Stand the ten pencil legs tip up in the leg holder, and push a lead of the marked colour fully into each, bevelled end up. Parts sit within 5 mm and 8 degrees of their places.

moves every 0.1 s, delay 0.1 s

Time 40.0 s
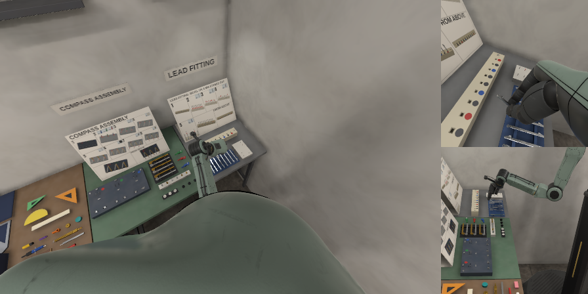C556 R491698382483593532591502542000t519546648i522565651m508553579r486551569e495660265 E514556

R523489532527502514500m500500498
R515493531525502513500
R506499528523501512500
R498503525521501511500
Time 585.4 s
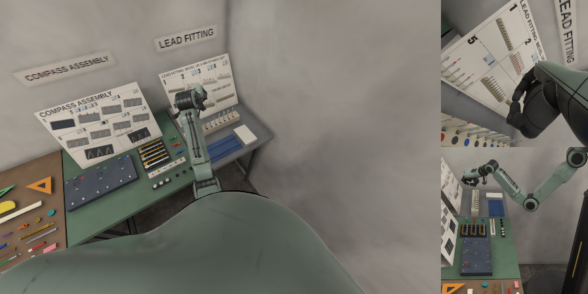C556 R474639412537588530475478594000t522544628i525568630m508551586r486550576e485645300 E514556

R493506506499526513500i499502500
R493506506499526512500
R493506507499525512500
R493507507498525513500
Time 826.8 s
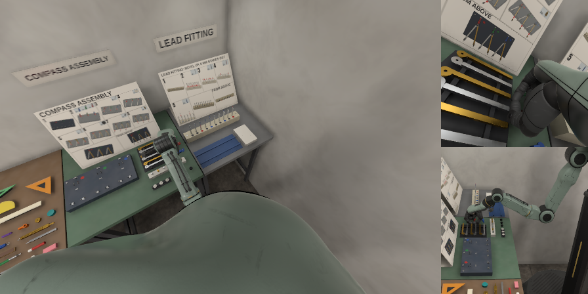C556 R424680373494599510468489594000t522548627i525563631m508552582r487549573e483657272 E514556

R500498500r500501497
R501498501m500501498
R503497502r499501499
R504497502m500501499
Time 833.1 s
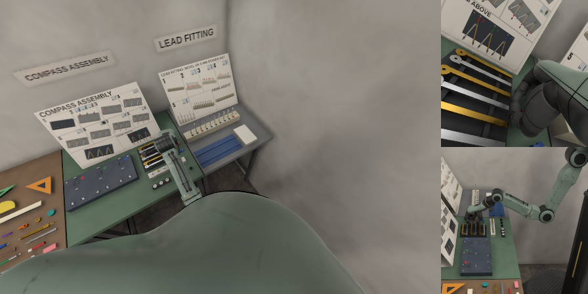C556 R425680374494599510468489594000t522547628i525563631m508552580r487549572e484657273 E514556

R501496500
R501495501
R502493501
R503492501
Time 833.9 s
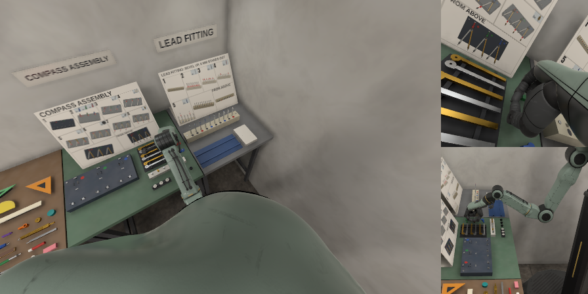C556 R426675375494599510468489594000t522547628i525563631m508553578r487550570e483656274 E514556

hold
hold
hold
R500496500e500496500
R500490500e500489500
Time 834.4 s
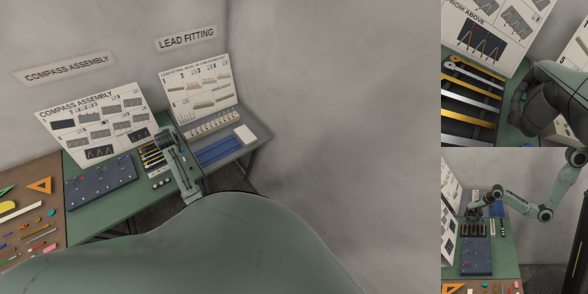C556 R426675375495599510468489594000t522547628i525563631m508553578r487550570e483656274 E514556

R500482500e500482500
R500477500e499479501
R500474500e499479502
R500477500e499480501
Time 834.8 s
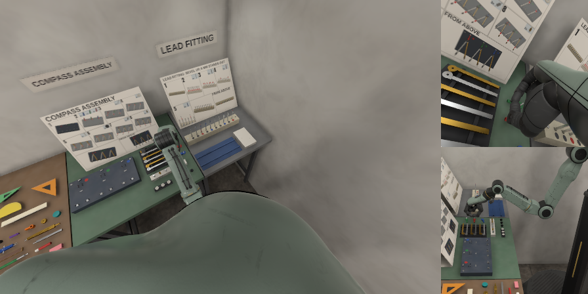C556 R426674375494599510468489594000t522547628i525563631m508553578r487550570e483657275 E514556

R500480500e500480500
R500480500e500480500
R500480500e500480500
R500480500e500480500
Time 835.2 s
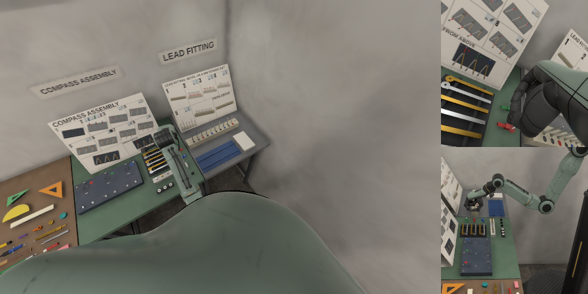C556 R426673375494599510468489594000t522547628i525563631m508553578r487550570e483657275 E514556

R501481500e500480500
R501481500e500480500
R500482500e500480499
R500486500e501480498
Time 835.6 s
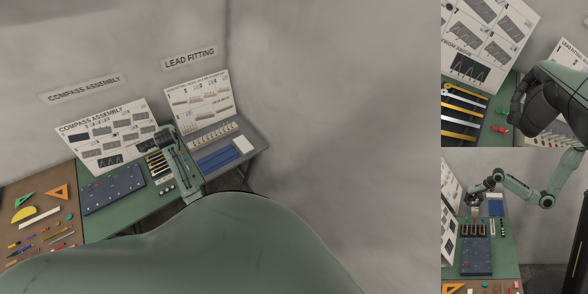C556 R426673375494599510468489594000t522547628i525563631m508553578r487550570e483657275 E514556

R500493499e501488498
hold
hold
hold
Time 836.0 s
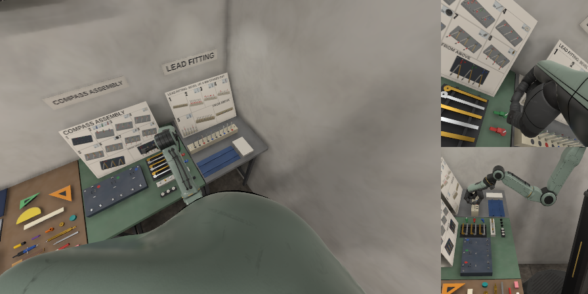C556 R426675375495599510468489594000t522547628i525563631m508553578r487550570e483656274 E514556

hold
R501499500
R504500499500503500500
R508503498500506500500
R514505496500510500500
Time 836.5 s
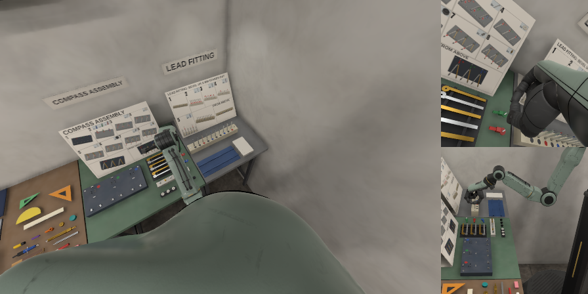C556 R428675374495599510471489595000t522547628i525563631m508553578r487550570e483657274 E514556

R519507495500514500500
R521508494500516499500
R522508493500516499500
R522508493500516500500
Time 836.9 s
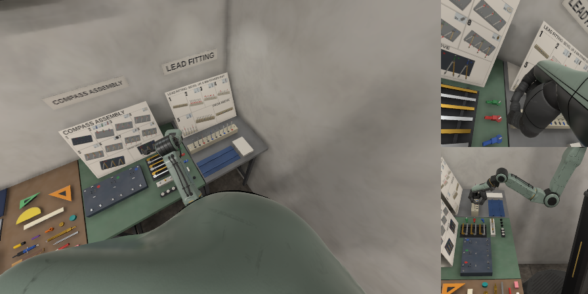C556 R436678372497599511492489599000t522547628i525563631m508553578r487550570e485658270 E514556

R522508494500517500500
R522508494500517499500
R522508494500516499500
R522508496500516499500
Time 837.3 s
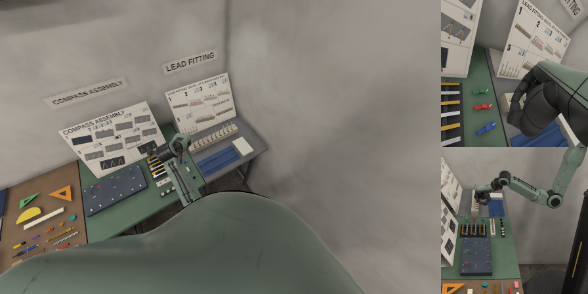C556 R446682369500599511517489598000t522547628i525563631m508553578r487550570e488659265 E514556

R521509497500516500500
R521510499499517500500
R520509502499517499500
R519509504500516499500
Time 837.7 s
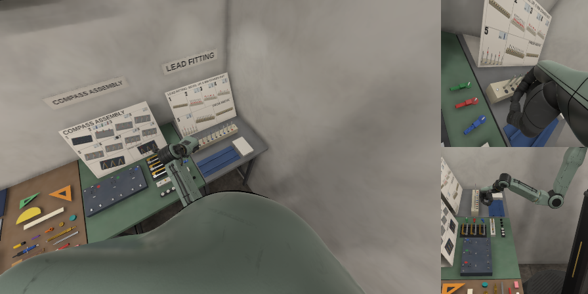C556 R455686369502599511541489591000t522547628i525563631m508553578r487550570e489660263 E514556

R520510504500516499500
R520510503500516500500
R520509503500516500500
R519509504500516499500
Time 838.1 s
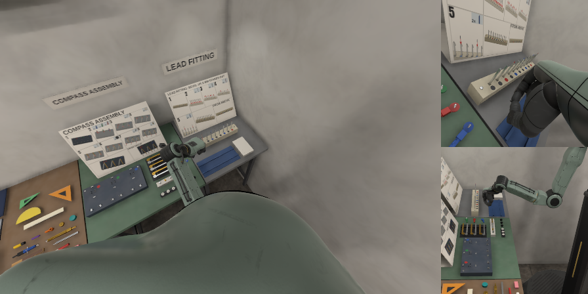C556 R464690370504599510562489578000t522547628i525563631m508553578r487550570e488659266 E514556

R519510505500517499500
R520510504500517500500
R520509504499516500500
R520509504499516499500
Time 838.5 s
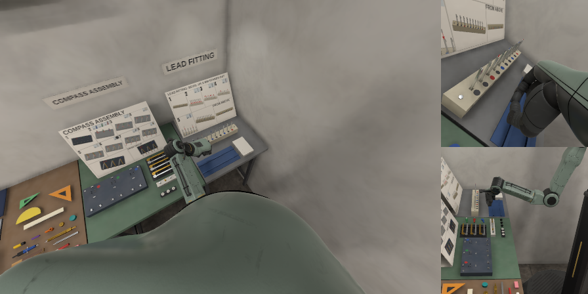C556 R473695372507599508580489560000t522547628i525563631m508553578r487550570e487658270 E514556

R519510504500516499500
R517512504500514500500
R516514504500511500500
R511516503500506500500
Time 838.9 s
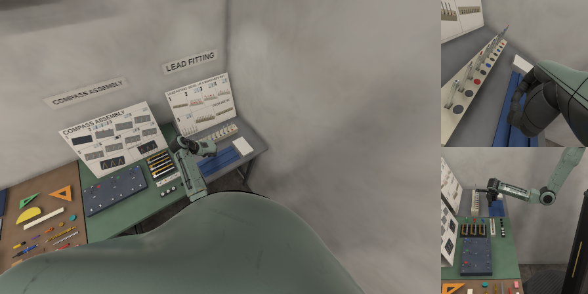C556 R482700374509599506591490540000t522547628i525563631m508553578r487550570e486656276 E514556

R506517502
R504515502
R503512502
hold
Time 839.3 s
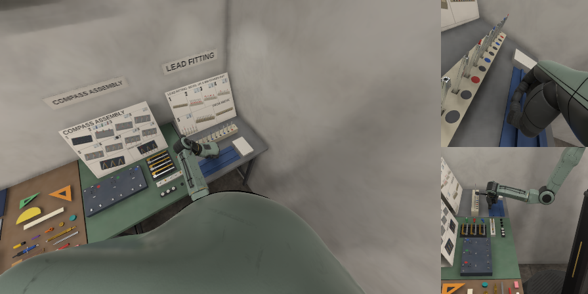C556 R484706375509599506592489537000t522547628i525563631m508553578r487550570e486656277 E514556

R500502500
hold
hold
R500501500
R500503500500501499500
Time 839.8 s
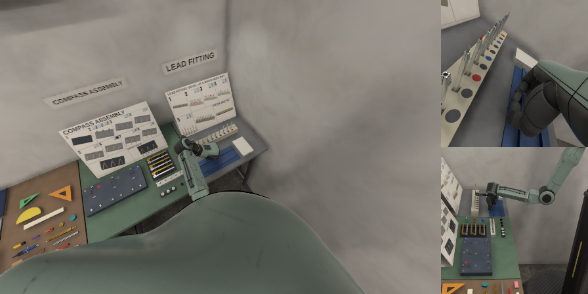C556 R485708375509599506592489537000t522547628i525563631m508553578r487550570e487656277 E514556

R500503500
R499502500500500500500
R500502500
R500502500
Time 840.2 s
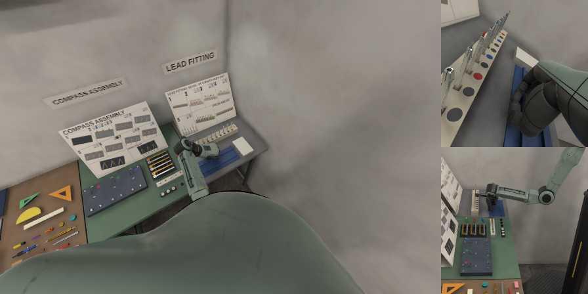C556 R484709375510599506592489537000t522547628i525563631m508553578r487550570e486656277 E514556

R500502500
hold
R500502500
hold
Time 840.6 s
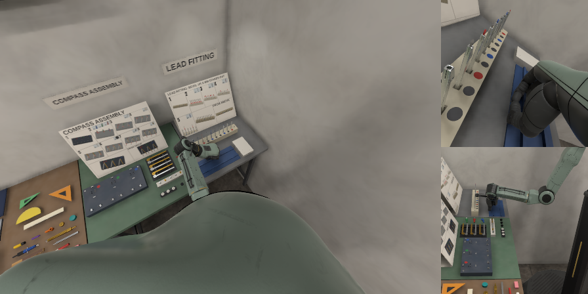C556 R484709375510599506592489537000t522547628i525563631m508553578r487550570e486656278 E514556

hold
hold
R500501500t500502499i500497499
Rt500501500i500499500
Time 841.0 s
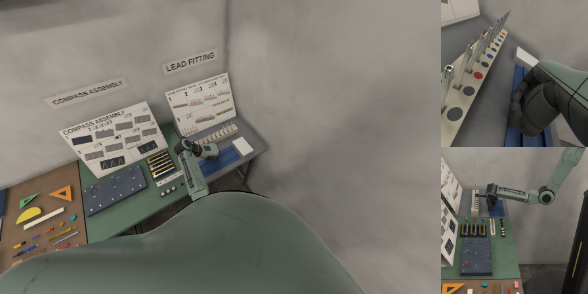C556 R484709375510599506592489537000t522547628i525563631m508553578r487550570e486656278 E514556

Rt500499500i500501500
hold
Rt500498500i500501500
Ri500502500
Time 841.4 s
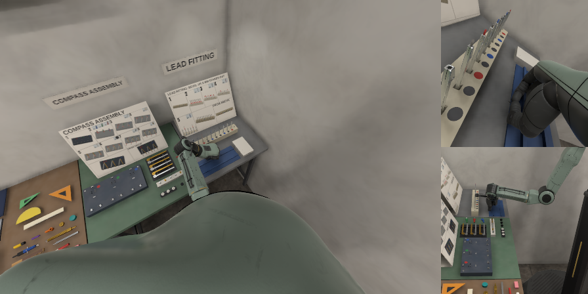C556 R484709375510599506592489537000t522547628i525564630m508553578r487550570e486656277 E514556

Rt500496500i499504500
Rt500494501i499505500
Rt500494501i499505500
Rt500495501i500502500
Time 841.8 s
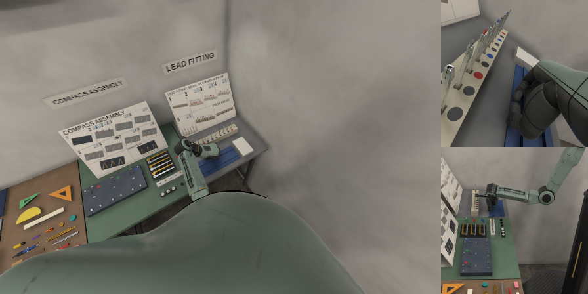C556 R484709375510599506592489537000t522543627i525568630m508553578r487550570e486656277 E514556

Ri501500500
hold
Rt500497502i500499500
Rt500498502
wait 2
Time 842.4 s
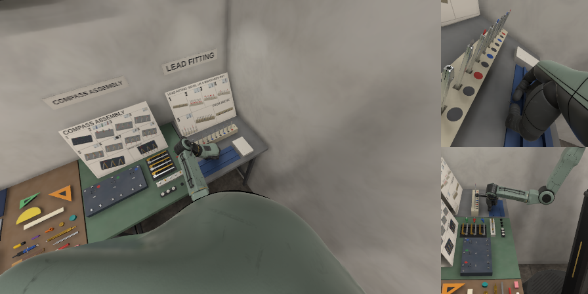C556 R484709375509599506592489537001t522541628i525569630m508553578r487550570e486656278 E514556

R500500500t500498502
R500499500
R500498500t500499502
R500497500
R500496500t500501500
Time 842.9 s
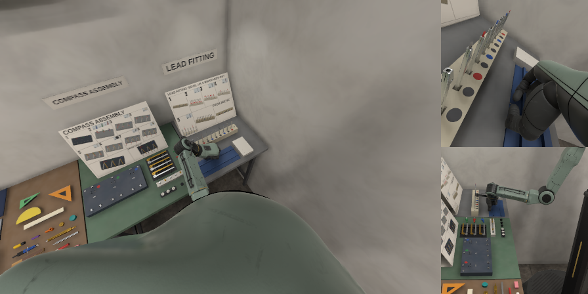C556 R484709375510599506592489537002t522540630i525569630m508553578r487550570e486656277 E514556

R500494500t501502499i500502500m500499505r500499504
R500492500t500503499m500500507r500499506
R500491499t500502499m500500507r500499507
Rm500500506r500499505
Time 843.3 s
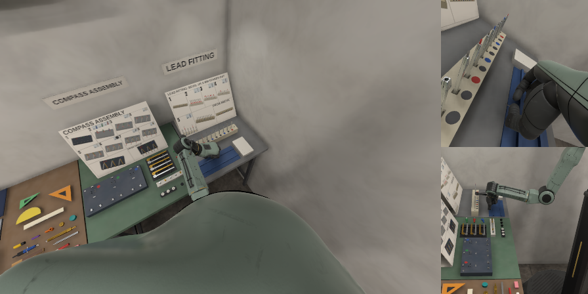C556 R484706375510599506592489537000t522542629i525570630m508553584r487549575e486656277 E514556

R501498500m500500504r500499504
Ri499500500m500500503
R500500500
R500500500500499500500
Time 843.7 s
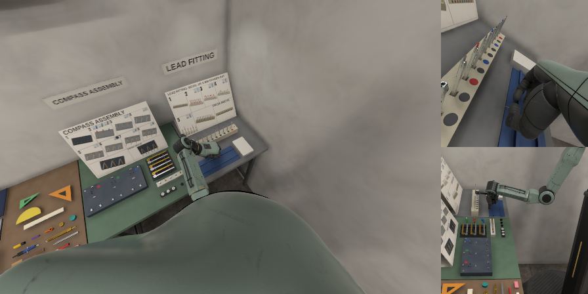C556 R485705375510599506592489537000t522543629i524571630m508552589r487548580e486656277 E514556

R500500500500496500500
R500499500500492500500
R500499500500485500500
R501498501500478500500
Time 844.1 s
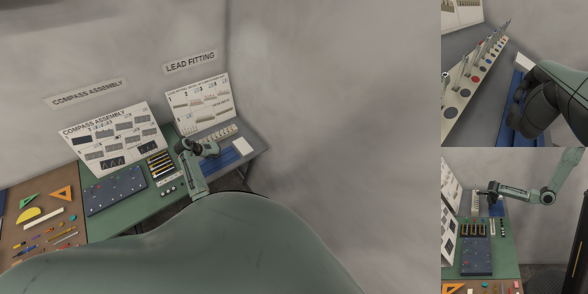C556 R485705375509599506589489545000t522543629i524571630m508552589r487548580e487657275 E514556

R501499501500474500500
R501498501501473500500
R501498501501473500500
R501498501501473500500
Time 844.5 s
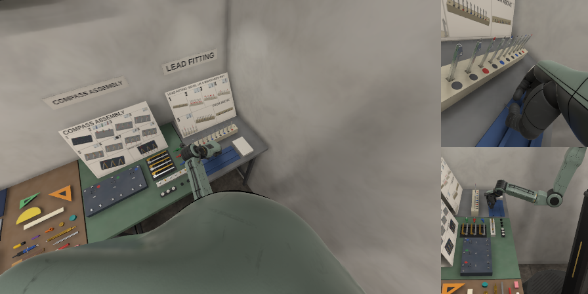C556 R485704375507599509564489576000t522543629i524571630m508552589r487548580e493660265 E514556

R500499502501472501500
R500499502500472501500
R500499501500473501500
R500499501501474501500
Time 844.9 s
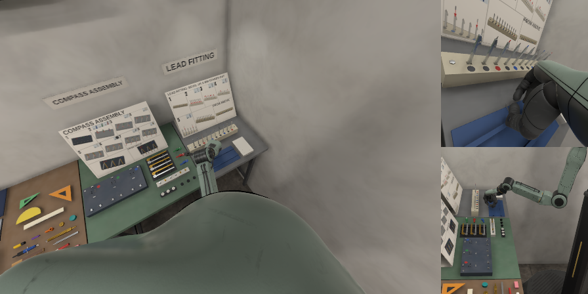C556 R484703376502599510528490596000t522543629i524571630m508552589r487548580e497661258 E514556

R500500502501474500500
R500500502501475500500
R500499502500475501500
R500499502500474501500
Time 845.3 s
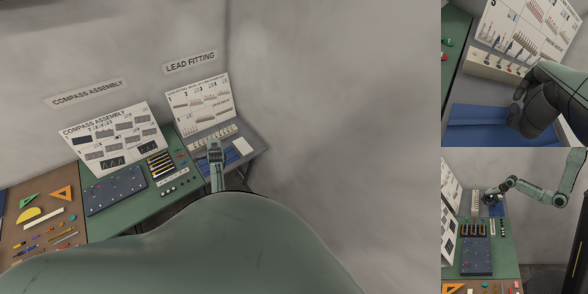C556 R484703377498599511489489599000t522543629i524571630m508552589r487548580e499662256 E514556

R500500502500473501500
R500501502499473500500
R500500502499473500500
R499500502499473501500
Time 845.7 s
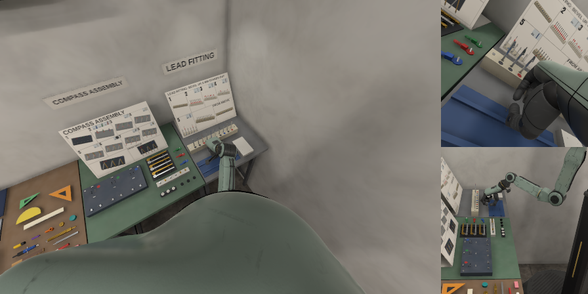C556 R484703378494599509450489586000t522543629i524571630m508552589r487548580e501661263 E514556

R499500502500472501500
R499501501500472500500
R499501501499473500500
R499500501499474500500
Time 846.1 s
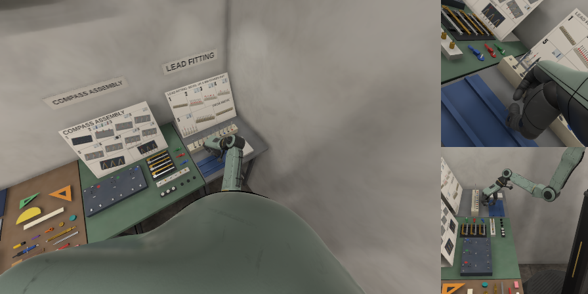C556 R483704378491599506419489558000t522543629i524571630m508552589r487548580e504658274 E514556

R499500501499478500500
R499501501499482500500
R499501501499485500500
R500501501499488500500
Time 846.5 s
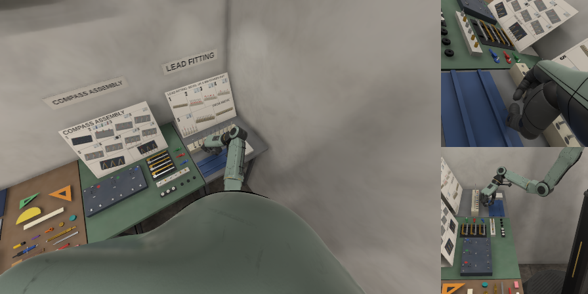C556 R482704378489599503405489530000t522543629i524571630m508552589r487548580e506653287 E514556

R499501501499489500500
R499501501499489500500
R499501500500489500500
R499501500500489500500
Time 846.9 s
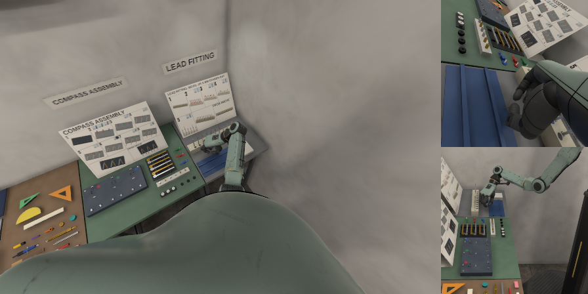C556 R482704379489599500401489513000t522543629i524571630m508552589r487548580e507649294 E514556

R499500500500489500500
R499501501500488500500
R499501501500488500500
R499501500499489500500
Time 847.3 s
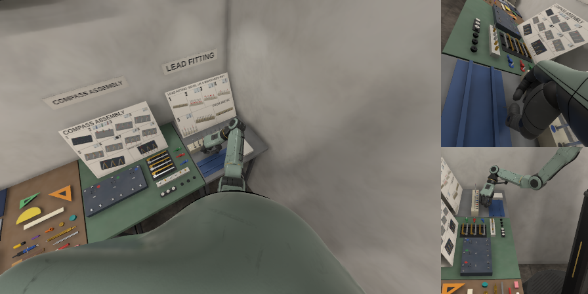C556 R482705379489599498401489495000t522543629i524571630m508552589r487548580e507645301 E514556

R499501500499489499500
R500500501500489499500
R500500501500489500500
R499501500500488500500
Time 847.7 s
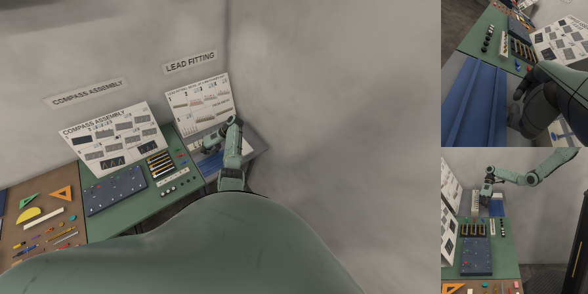C556 R481705379490599496403490478000t522543629i524571630m508552589r487548580e507641307 E514556

R499501500500490500500
R499500500500491500500
R500499500500494500500
R500500500
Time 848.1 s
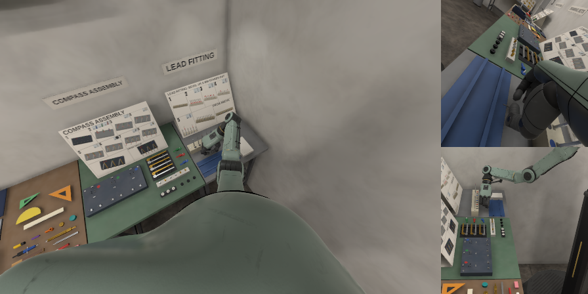C556 R481705379490599495408489464000t522543629i524571630m508552589r487548580e506636313 E514556

hold
hold
hold
R500504500
R500507500
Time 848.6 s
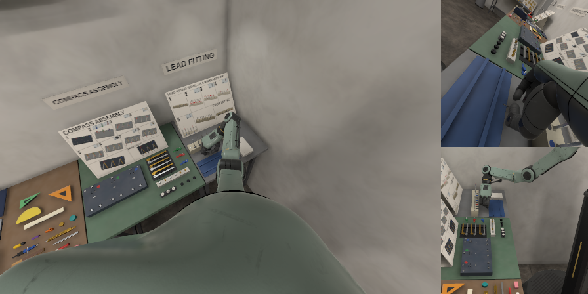C556 R481706379491599495408489463000t522543629i524571630m508552589r487548580e506635314 E514556

R500507500
R500506500
R500505500
R500504500
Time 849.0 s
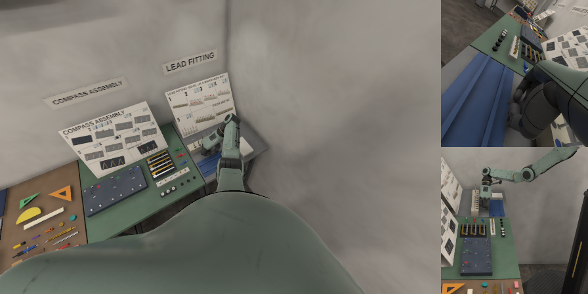C556 R481709379491599494408489463000t522543629i524571630m508552589r487548580e506634315 E514556

R500503500
R500503500
R500504500t500499501
R500505500
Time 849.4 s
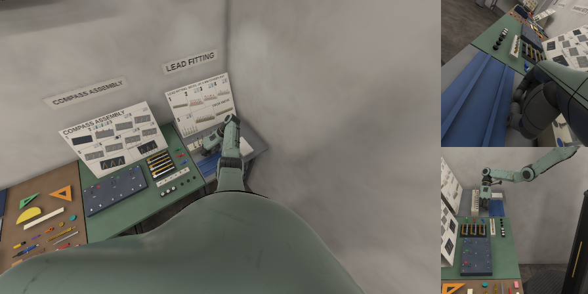C556 R481710379491599495408489463000t522544627i524571630m508552589r487548580e506634316 E514556

Rt500498502
hold
Rt499497503
Rt499497504
hold
Rt499496504
hold
R499503499t499495504
